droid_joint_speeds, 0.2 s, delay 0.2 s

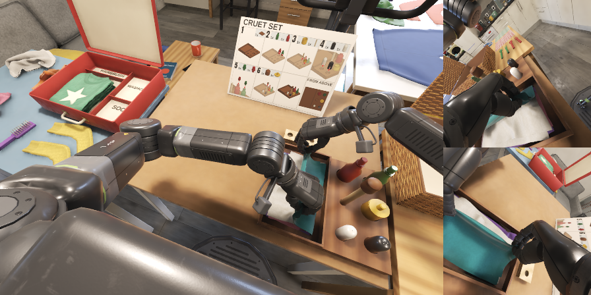R joints 70 38 -77 88 94 -65 -45, 478 -112 90, 0 -10 -99, 3 99 -10, 0, tips 15 45 122, 21 57 125, 4 55 124, -13 52 122, -27 54 109. L joints 55 19 -78 114 60 -59 -4, 287 -110 88, -1 -11 -99, 3 99 -11, 0, tips 15 -45 122, 21 -57 125, 4 -56 124, -13 -53 122, -28 -54 110. Torso joints 290. Base. Head 20 54. Camera 81 24 608, 51 20 -84, 34 -94 -2

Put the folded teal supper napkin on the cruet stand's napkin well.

[-0.01, -0.03, -0.01, -0.01, -0.03, 0.01, 0.02, 1.00, 0.000, 0.000, 0.000, 0.000, 0.000, 0.000, 0.000, 0.000, 0.000, 0.000, 0.000, 0.000, 0.000, 0.000, 0.000, -0.02, 0.04, 0.00, 0.01, 0.00, 0.03, -0.03, 1.00, 0.000, 0.000, 0.000, 0.000, 0.000, 0.000, 0.000, 0.000, 0.000, 0.000, 0.000, 0.000, 0.000, 0.000, 0.000, 0.000, 0.000, 0.000, 0.00, 0.00, 0.00]
